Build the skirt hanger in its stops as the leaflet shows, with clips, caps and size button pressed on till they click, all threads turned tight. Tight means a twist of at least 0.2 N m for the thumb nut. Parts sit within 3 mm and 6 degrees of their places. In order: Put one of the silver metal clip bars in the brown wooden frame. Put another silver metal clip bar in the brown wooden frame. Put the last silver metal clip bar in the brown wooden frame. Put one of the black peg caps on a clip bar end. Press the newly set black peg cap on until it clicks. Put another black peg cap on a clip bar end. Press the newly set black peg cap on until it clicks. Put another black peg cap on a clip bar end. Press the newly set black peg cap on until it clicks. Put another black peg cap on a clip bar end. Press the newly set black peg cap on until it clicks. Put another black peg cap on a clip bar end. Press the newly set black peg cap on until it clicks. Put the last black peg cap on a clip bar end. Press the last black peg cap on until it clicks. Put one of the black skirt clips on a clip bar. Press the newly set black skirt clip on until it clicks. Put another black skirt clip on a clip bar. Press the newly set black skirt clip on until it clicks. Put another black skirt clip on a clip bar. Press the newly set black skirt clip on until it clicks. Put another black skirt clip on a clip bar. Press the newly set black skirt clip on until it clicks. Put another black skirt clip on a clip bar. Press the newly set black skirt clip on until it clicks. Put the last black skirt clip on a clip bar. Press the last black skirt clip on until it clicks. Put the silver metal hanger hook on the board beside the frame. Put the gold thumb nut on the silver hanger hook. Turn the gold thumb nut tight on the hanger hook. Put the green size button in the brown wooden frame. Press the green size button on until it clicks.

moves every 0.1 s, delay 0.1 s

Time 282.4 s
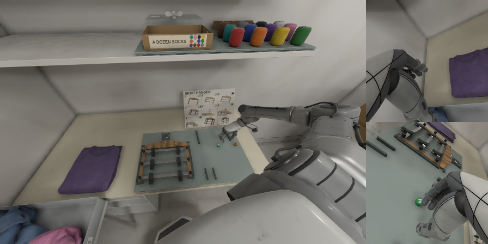C546 R581675378501600497400501491036t514525634i525577635m506577635r489543571e625570321 L349590273500600500548500412104t509510633i525388635m506387635r489387631e359573168 E471546

R533503496502499501500
R521507497
R511508498501499500500
R504504499
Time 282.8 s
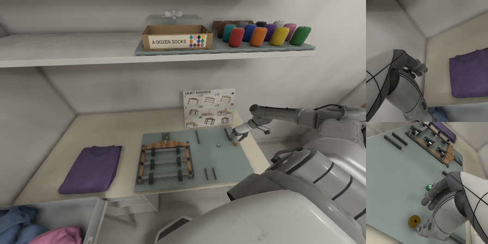C546 R595677377499600500400499490036t514525634i525577635m506577635r489543571e627571317 L349590273500600500548500412104t509510633i525388635m506387635r489387631e359573168 E471546

hold
hold
hold
hold
hold
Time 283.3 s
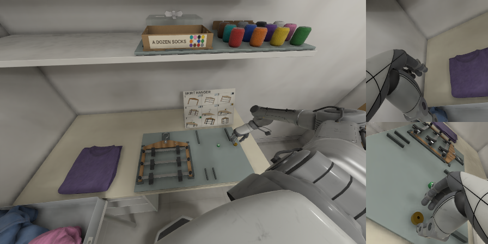C546 R596678377500600500401500490036t514525634i525577635m506577635r489543571e627573317 L349590273500600500548500412104t509510633i525388635m506387635r489387631e359573168 E471546

R499499498
hold
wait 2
R499508499t501504500i500497500m500496500
R499516499t501505500i500495500m500495500
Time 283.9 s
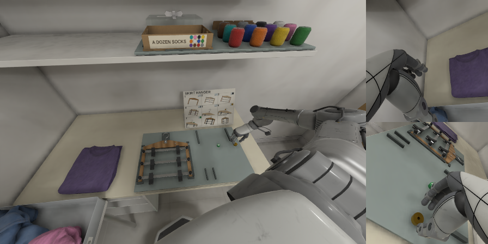C546 R596678376500600500401500490036t514525634i525577635m506577635r489543571e627572317 L349590273500600500548500412104t509510633i525388635m506387635r489387631e359573168 E471546

R500517499t501505500m500495500
R500513499t501504500i500495500m500495500
R500506499t501504500i500495500m500495500
R500501499i500495500m501495500
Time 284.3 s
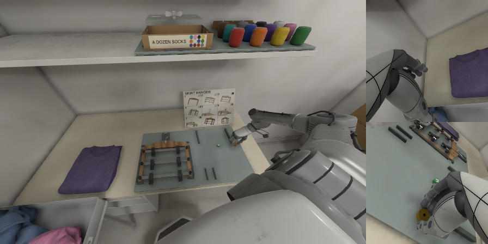C546 R596685376499600500401499490026t515530634i525572635m506571636r489543571e625579317 L349590273500600500548500412104t509510633i525388635m506387635r489387631e359573168 E471546

Rt500499500i500495500m501499500
Rt500502500i500499500m500498499
Rt501509498i500498499m499496498r500500498
Rt502515496i499496498m499494497r500500497
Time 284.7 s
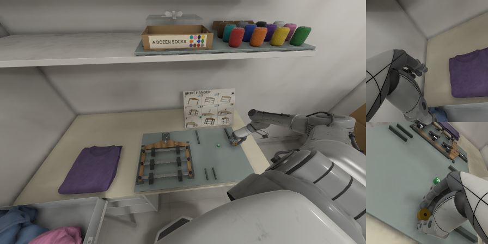C546 R596686376500600500401500490022t515530634i526567636m507569636r489543571e625579317 L349590273500600500548500412104t509510633i525388635m506387635r489387631e359573168 E471546

R500498499t501511497i499496499m500495498r500500497
R500492499t501510497i499495499m500494498r500500497
R499484500t501510497r500500497
R493477500500497500500t501510497i499494498r500500497
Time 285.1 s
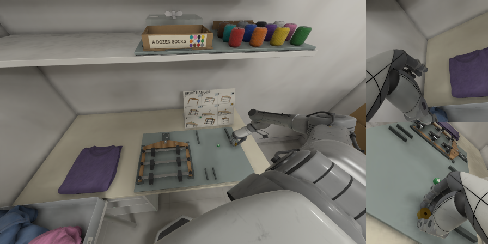C546 R596685376500600500401500490020t516533634i526568636m507568635r489544568e625578317 L349590273500600500548500412104t509510633i525388635m506387635r489387631e359573168 E471546

R484476499500494500500t501511497r500500497e501481506
R469482500500493500500t501512497m500493498r500501497
R455490501500492500500t501513496i499494498r500501497
R449496501500491500500t501514496m500493497r500501497
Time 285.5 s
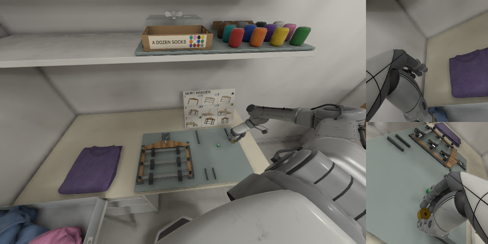C546 R589676377500600500402500483019t516532634i525568635m506568635r489544564e626571319 L349590273500600500548500412104t509510633i525388635m506387635r489387631e359573168 E471546

R448498501500491501500t501514496
R448498501500492501500t501514496i499493498r500501498
R448499500500492500500t501514496e481512518
R448499500500491500500t501514496r499502499e477512521
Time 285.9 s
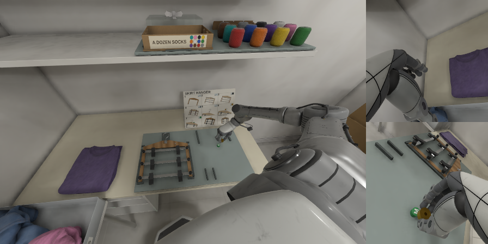C546 R566676377500600500405500470019t516533634i526568635m507568635r489545561e620575324 L349591273500600500548500412104t509510633i525388635m506387635r489387631e360573168 E471546

R448498501500491501500t501514496
R448498501500491501500t501514496
R448499500500492500500t501514496
R448499501501492500500t501514496
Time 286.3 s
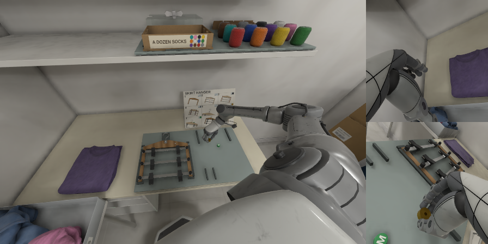C546 R544675378499600499410499457019t516533634i526567635m507568635r488547560e610581332 L349590273500600500548500412104t509510633i525388635m506387635r489387631e360573168 E471546

R448499501501491501500t501514496
R448498501500491501500t501514496
R448499501500492500500t501514496e459512519
R448499501500492500500t501514496e456510519
